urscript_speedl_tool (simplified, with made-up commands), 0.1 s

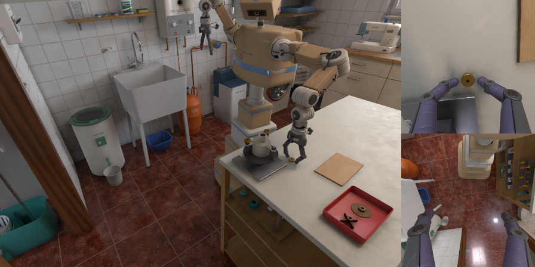R 20 315 1407, 0 100 0, 39 0 -92, 126, tips 0 -74 146, 0 74 147. L 396 681 801, 0 100 0, 47 0 -88, 35, tips 0 26 145, 0 -25 146. Base. Camera 702, -3 55 84, 100 5 0

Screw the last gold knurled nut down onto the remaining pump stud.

right: speedl(in_tool([0.000, 0.000, 0.000, 0.00, 0.00, 0.00]), a=5)
right: rq_move(0)
right: set_thumb([0.000, 0.000, 0.000])
right: set_index([0.000, 0.000, 0.000])
left: speedl(in_tool([0.000, 0.000, 0.000, 0.00, 0.00, 0.00]), a=5)
left: rq_move(188)
left: set_thumb([0.000, 0.049, 0.007])
left: set_index([0.000, -0.062, 0.019])
set_base([0.000, 0.000, 0.00])
